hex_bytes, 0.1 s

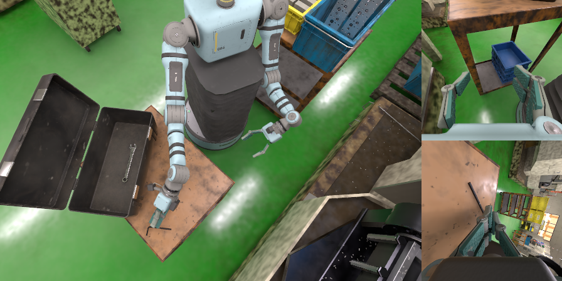R -202 875 -11, -43 57 -70, -30 -82 -49, 0. L 202 963 329, -77 51 -39, -45 0 89, 86. Camera 1670, 1 94 35, 100 -1 0

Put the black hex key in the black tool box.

8027F4825800800800FFF800800800800800800493
